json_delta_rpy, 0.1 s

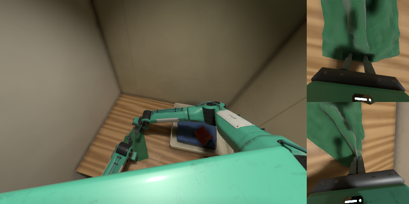R 527 60 71, 13 44 -89, 36 81 46, 2. L 339 116 13, 2 -1 -100, -40 -92 0, 35. Base. Head -9 52. Camera 129 -11 880, 61 -9 -79, -15 -99 0

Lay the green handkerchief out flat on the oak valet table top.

{"right": {"position": {"x": -0.4, "y": -4.9, "z": -3.5}, "grip": 0.04}}
